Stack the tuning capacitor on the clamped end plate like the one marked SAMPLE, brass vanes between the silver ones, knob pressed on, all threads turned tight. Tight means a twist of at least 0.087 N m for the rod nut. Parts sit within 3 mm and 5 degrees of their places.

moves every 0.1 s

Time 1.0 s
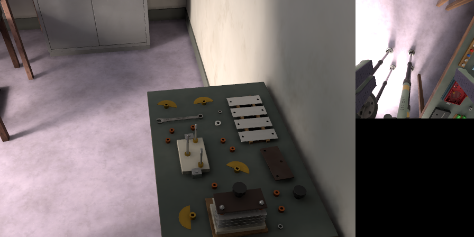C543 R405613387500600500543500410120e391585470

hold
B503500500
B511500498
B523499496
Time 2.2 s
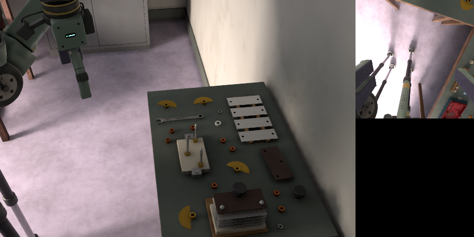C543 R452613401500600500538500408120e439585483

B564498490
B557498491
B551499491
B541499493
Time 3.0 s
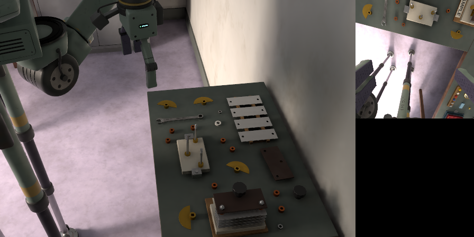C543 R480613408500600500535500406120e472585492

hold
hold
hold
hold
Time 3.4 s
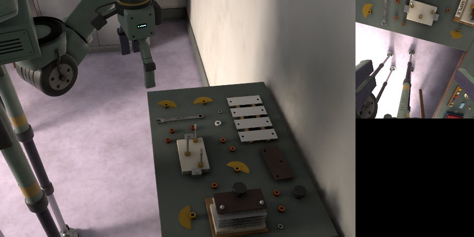C543 R479613408500600500535500406120e472585491

R509505498500498500500
R520512497500496500460
R531525495500495500460
R538537494500494500460
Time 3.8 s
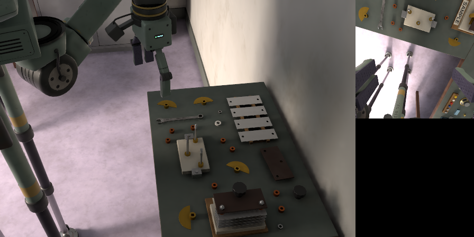C543 R488620406500600500541500409111e474586491

R542545493500493500460
R542546493500493499460
R542547493500492499460
R542546493499492499460
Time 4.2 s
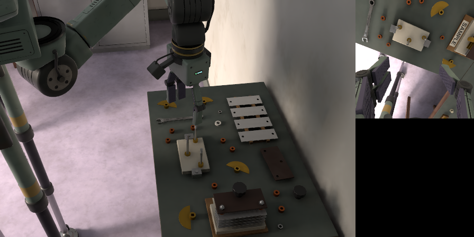C543 R505639404499600501550501413075e481594489

R542546493499492499460
R543547493500493499460
R542546493500493499464
R542546493500493499500
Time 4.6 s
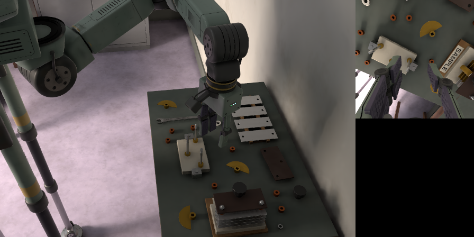C543 R523657401499600501558501419039e489602485

R539542494499493498500
R534538495499494498500
R525529496500495499500
R516520497500497499500
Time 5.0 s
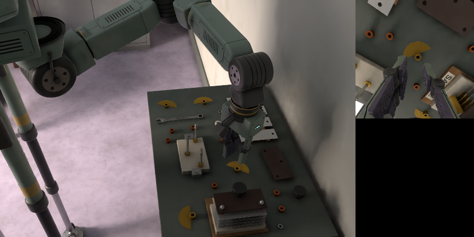C543 R535672399499600501565501424026e494610480

R508510498
R503504500
hold
hold
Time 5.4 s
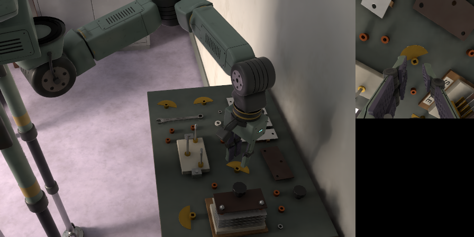C543 R536674399500600500565500424026e495611480

R499509500
R499518499
R499522499
R500518499500500500484
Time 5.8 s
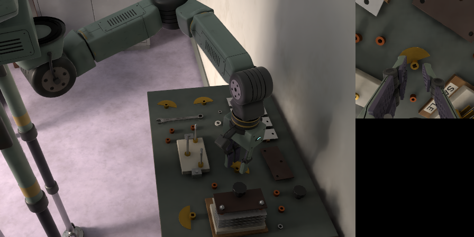C543 R536680399500600500565500424025e496614480

R500511500
hold
R500501500
hold
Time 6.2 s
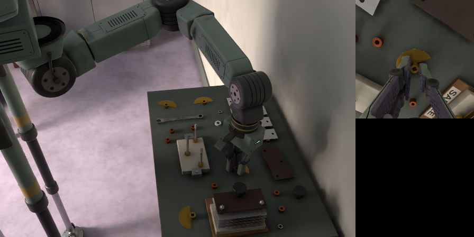C543 R536682399500600500565500424013e496615480

hold
R498485501500501500500
R494470502500505500500
R482457507500516500500
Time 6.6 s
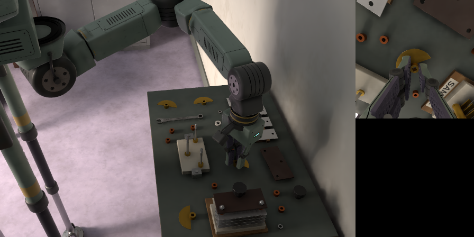C543 R534674399500600500561500421013e495613480

R468454513500528500500
R456460518500539501500
R449469520500545501500
R451479519501543501500
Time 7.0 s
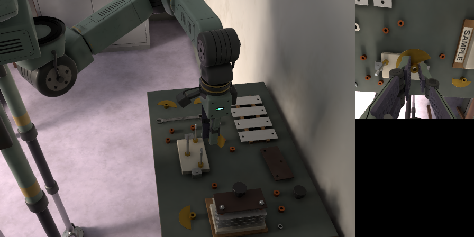C543 R516659406501600499511499401013e487608490

R457486517501538501500
R469497512501528502500
R481505508500518502500
R490507504500509501500
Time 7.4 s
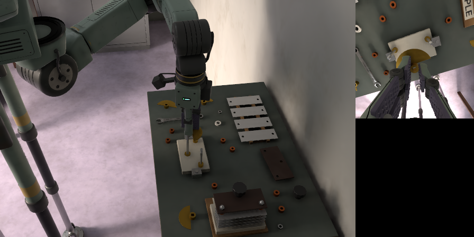C543 R505658411500600500477500403013e482610497

R497504501
R499502500
hold
hold
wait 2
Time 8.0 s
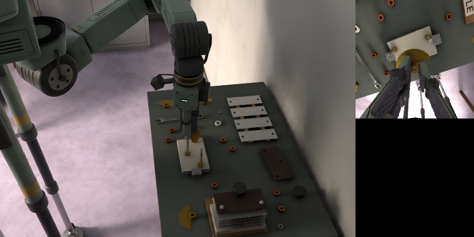C543 R505659411500600500475500403013e482611497

R501502500
R501504500500499500500
R500505499
R500506499
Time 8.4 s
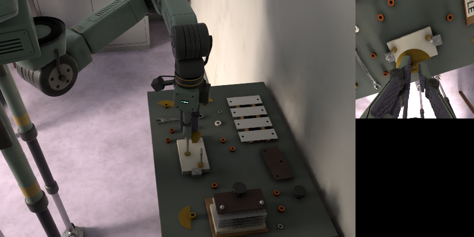C543 R505660411500600500476500403013e482612497

R500506500
R500506500
R500506500
R500506500
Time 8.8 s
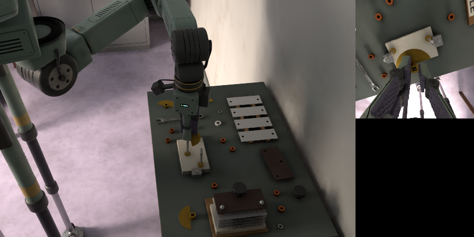C543 R505663411500600500476500403013e482613498

R500506500
R500506500
R500506500
R500506500
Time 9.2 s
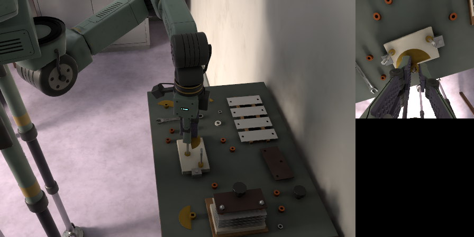C543 R505665411500600500476500403013e483614498

R500506500
R500506500
R500506500
R500506500
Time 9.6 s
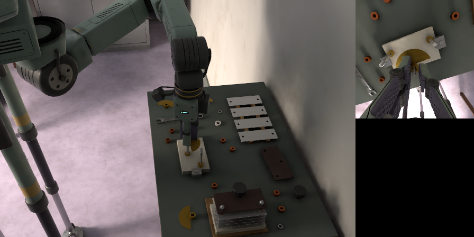C543 R505668411500600500476500403013e483615498

R501506500
R501506500
R501506500
R500506500
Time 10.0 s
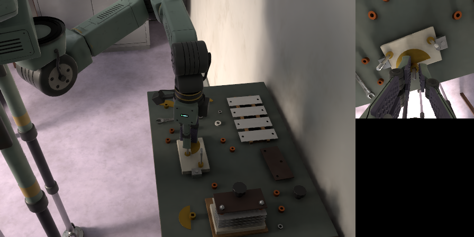C543 R505670411500600500476500403013e483617498

R500506500
R501506500
R501506500
R501506500
